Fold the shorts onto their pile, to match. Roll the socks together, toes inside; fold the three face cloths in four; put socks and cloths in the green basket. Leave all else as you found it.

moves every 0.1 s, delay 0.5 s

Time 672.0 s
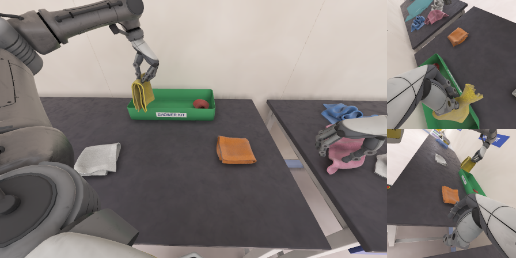C542 R604591315500600501414500550040t514523634i525579635m506579635r489580631e648537220 L443568401459591501409459503003t515468635i525450634m507448636r488449631e394525333 E529541

L487506525t507452476
L489508518501501503500t507452476
L490514511t507452476
L491522507t507452476
L492527504501500502500t507452476
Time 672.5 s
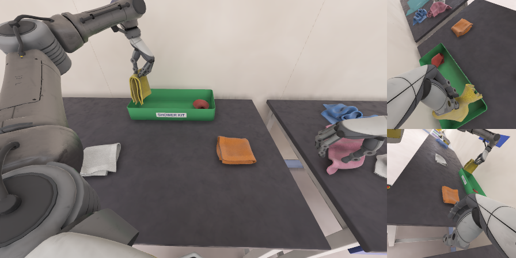C542 R604591315500600501414500550040t514523634i525579635m506579635r489580631e648537220 L434570419457590501410457503003t515468635i525450634m507448636r488449631e406527342 E529541

L495530502t507452476e501511503
L497526500t507452476
L498520499t507452476
L499511498t507452476
Lt507452476
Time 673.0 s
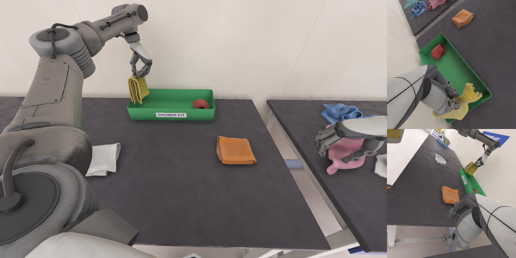C542 R604591315500600501414500550040t514523634i525579635m506579635r489580631e648537220 L428576428454589501411454503003t515468635i525450634m507448636r488449631e416531347 E529541

Lt507452476
Lt507452476
Lt507452476
Lt507452476
Lt507452476
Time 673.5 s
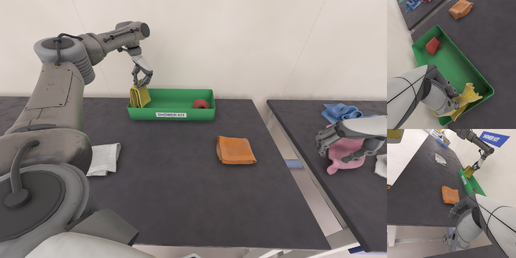C542 R604591315500600501414500550040t514523634i525579635m506579635r489580631e648537220 L426589430453588501412453503003t515468635i525450634m507448636r488449631e414536348 E529541

Lt507452476
Lt507452476
Lt507452476
Lt507452476
Lt507452476
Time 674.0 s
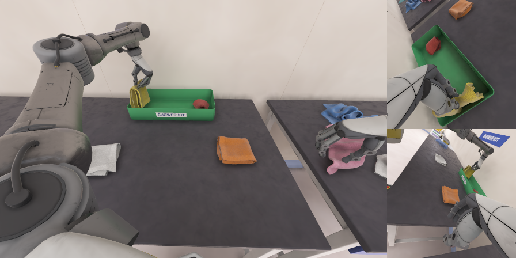C542 R604591315500600501414500550040t514523634i525579635m506579635r489580631e648537220 L426589430453588502412453503003t515468635i525450634m507448636r488449631e413536348 E529541

Lt507452476
Lt507452476
Lt507452476
Lt507452476
Lt507452476
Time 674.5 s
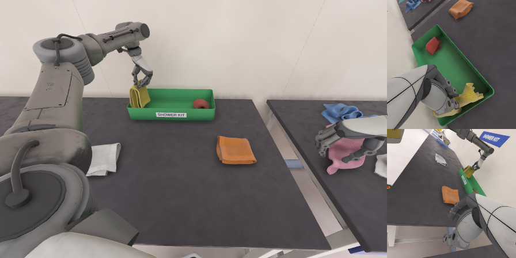C542 R604591315500600501414500550040t514523634i525579635m506579635r489580631e648537220 L426589430453588502412453503003t515468635i525450634m507448636r488449631e413536348 E529541

Lt507452476
Lt507452476
Lt507452476
Lt507452476
Lt507452476
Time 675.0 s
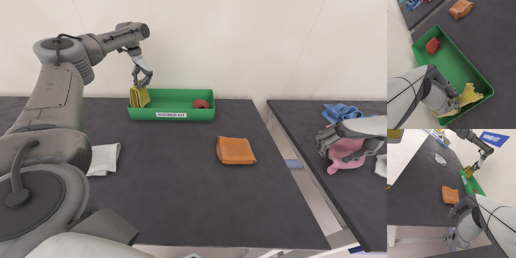C542 R604591315500600501414500550040t514523634i525579635m506579635r489580631e648537220 L426589430453588502412453503003t515468635i525450634m507448636r488449631e413536348 E529541

L501502498t507452476
L503506498t507452476
L506509498t507452476
L510509498t507452476
L515508498t507452476
L518506498t507452476
L519505498t507452476
L519505497t507452476
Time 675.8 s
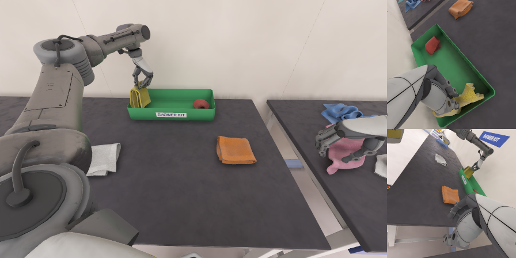C542 R604591315500600501414500550040t514523634i525579635m506579635r489580631e648537220 L427591430453588502412453503003t515468635i525450634m507448636r488449631e413536348 E529541

L518505497t507452476
L517506498t507452476
L516507498t507452476
L516508498500500499500t507452476
L515510498t507452476
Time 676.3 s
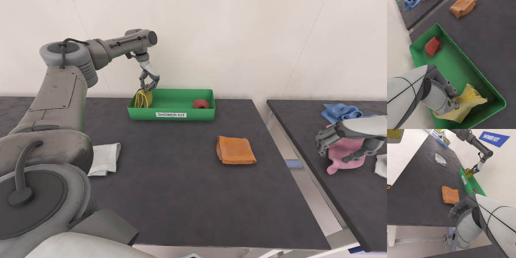C542 R604591315500600501414500550040t514523634i525579635m506579635r489580631e648537220 L435596430453588502412453503003t515468635i525450634m507448636r488449631e415538349 E529541

L514511498500500499500t507452476e509504503
L512511498500500499500t507452476
L510510498500500498500t507452476
L507509498t507452476
L505507498t507452476
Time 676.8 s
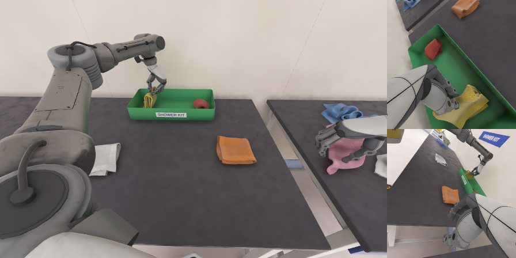C542 R604591315500600501414500550040t514523634i525579635m506579635r489580631e648537220 L444600429454589501411454503003t515468635i525450634m507448636r488449631e417540350 E529541

L503504498t507452476
Lt507452476
Lt507452476
Lt507452476
Lt507452476
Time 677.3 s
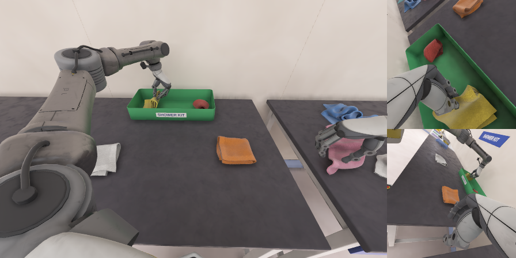C542 R604591315500600501414500550040t514523634i525579635m506579635r489580631e648537220 L449606429456590501410456503003t515468635i525450634m507448636r488449631e419542351 E529541

L502501499500500499500t507452476
L504505499t507452476
L507510498500500498500t507452476
L508514498500500497500t507452476
L509516498500500496500t507452476
L508516498501500495500t507452476
L507515498500500494500t507452477
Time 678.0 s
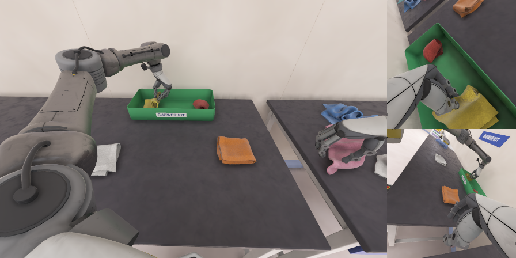C542 R604591315500600501414500550040t514523634i525579635m506579635r489580631e648537220 L450607429456590501410456503003t515468635i525450634m507448636r488449631e419543351 E529541

L506513498500500493500t507452477
L506511499500500494500t507452477
L504508499500500495500t507453477
L502504498t507453477
L500501498t507453477
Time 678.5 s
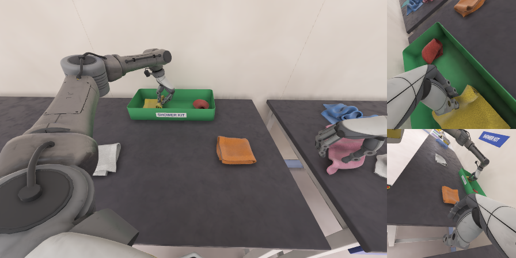C542 R604591315500600501414500550040t514523634i525579635m506579635r489580631e648537220 L454615429462592501408462503003t515468635i525449635m507448636r488449631e419547351 E529541

Lt507453477
L500500499t507453477
Lt507453477
L500500499500500499500t505460482i495517491m498508494r500496501
L500501498t501482493i499497499m499491499r500484501
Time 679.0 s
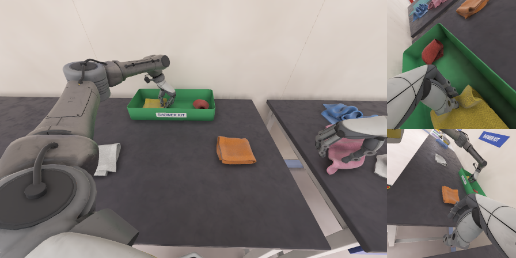C542 R604591315500600501414500550040t514523634i525579635m506579635r489580631e648537220 L457620429470595501405470503003t516467635i525449635m507448636r488449631e418551352 E529541

L500501498500501499500t499505499i501480502m500479500r500474500
Lt498513500i501477501m501474501r500479500
L501499499t497517500i499477499m500479499r500490499
L502498499t498515500i499486498m500490499r500494499
L502497499t499510499i499495499m500498499
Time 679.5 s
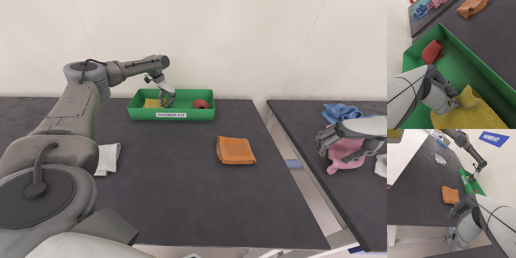C542 R604591315500600501414500550040t514523634i525579635m506579635r489580631e648537220 L457621429471596501404471503003t516467635i525447635m506446636r488447632e418551352 E529541

L502497498t500501500m500502500
L503497498t500497500i500502500
L503498499t501495501i500501500e507497501
L504497499e508497502
L504496498
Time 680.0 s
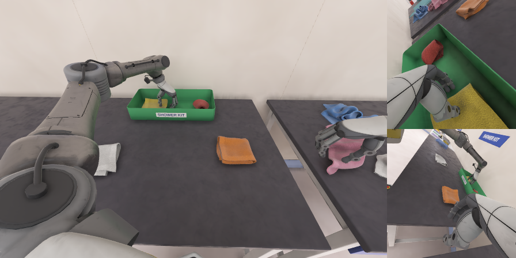C542 R604591315500600501414500550040t514523634i525579635m506579635r489580631e648537220 L457621429471596501404471504046t513481634i525419635m507418635r488423631e419551352 E529541

L504496498
L504495498
L504492498
L504488498
L504484499
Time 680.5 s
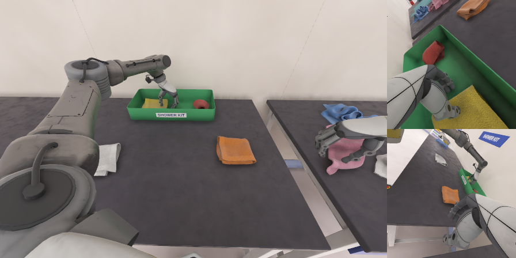C542 R604591315500600501414500550040t514523634i525579635m506579635r489580631e648537220 L459620429472596501404472504042t514479634i525420635m507420635r488420631e419550352 E529541

L503481499
L502479499
L501478498
L500484498
L499492498
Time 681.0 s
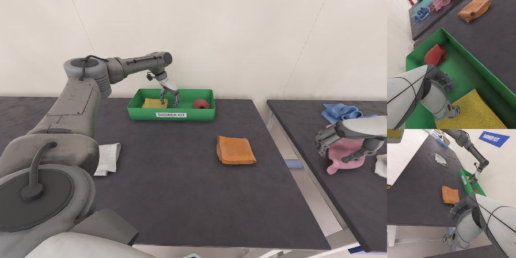C542 R604591315500600501414500550040t514523634i525579635m506579635r489580631e648537220 L461617429471596501404471504042t514478634i525420635m507420635r488420631e420548352 E529541

hold
hold
hold
hold
L504485494501500499500t500498500i500502500m500502500r500502500
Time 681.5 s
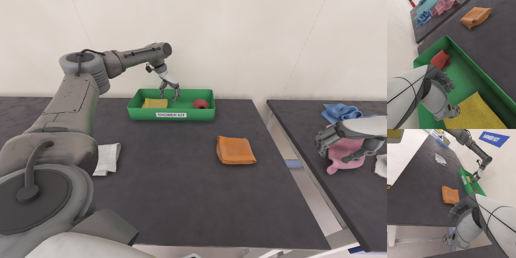C542 R604591315500600501414500550040t514523634i525579635m506579635r489580631e648537220 L462608429471596501404471504042t514478634i525420635m507420635r488420631e420545352 E529541

L508472490501499498500t500496499i500501500m500501500
L513467483500499496500t501488497i500506499m500503499
L518474476500500495500t500499500i500499500m500499500e488485493
L523483470500500496500t500494499i500504500m500502500
L527490464499500497500t499506502i500499501m500500501
L531494459499500496500t499504501
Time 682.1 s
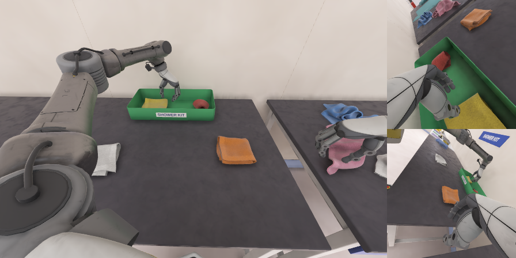C542 R604591315500600501414500550040t514523634i525579635m506579635r489580631e648537220 L463604427472596502404472504040t514478634i525421635m506421635r488421631e419544351 E529541

L533496455499500496500
L534497454499500496500
L535498455499500496500e495494496
L535500457500500496500
L534501459500500497500
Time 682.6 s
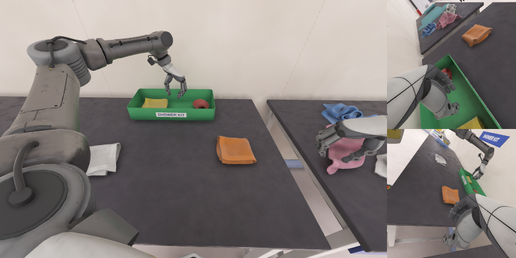C542 R604591315500600501414500550040t514523634i525579635m506579635r489580631e648537220 L474594414478598501402478503033t515473634i525424635m506423635r488422631e411536346 E529541

L533503461499500497500
L534505461499500497500
L534508462499500497500e511501506
L534509462500500497500e513501507
L532510465500500497500e514503508
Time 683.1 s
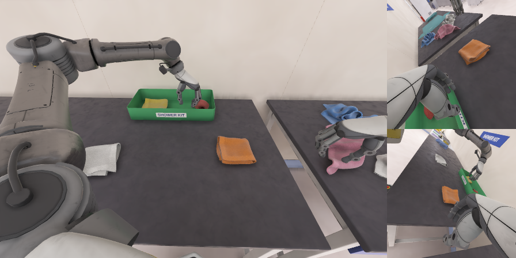C542 R604591315500600501414500550040t514523634i525579635m506579635r489580631e648537221 L492594392484599502401484503037t514476634i525423636m506422635r488422631e405533343 E529541

L528510469500500497500
L521509476
L515507482499500498500
L508503490
hold
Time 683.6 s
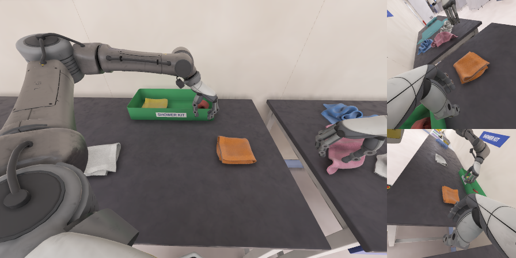C542 R604591315500600501414500550040t514523634i525579635m506579635r489580631e648537221 L510598372488599501401488503037t514476634i525423636m506422635r488422631e408533345 E529541

hold
hold
hold
hold
L499500501
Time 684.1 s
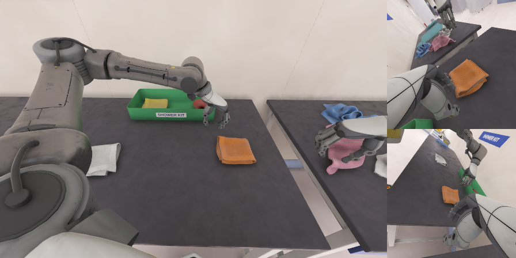C542 R604591315500600501414500550040t514523634i525579635m506579635r489580631e648537220 L519602363491600500400491503037t514476634i525423636m506422635r488422631e413536348 E529541

hold
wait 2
L508500494t500502500i500498500m500498500r500498500
L519500489501501501500
L528502484m500499500
L534503482500500502500e534501512
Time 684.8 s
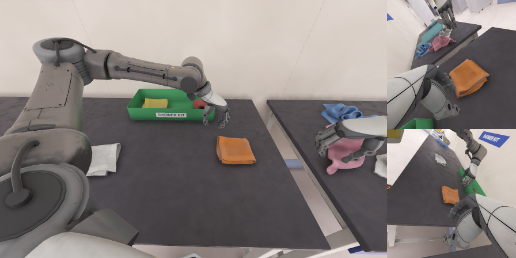C542 R604591315500600501414500550040t514523634i525579635m506579635r489580631e648537220 L519602364491600500400491503037t514476634i525423636m506422635r488422631e413536348 E529541

L535505481500500502500
L535506482500500502500
L534508482500500502500
L534509483
L535513483501500501500
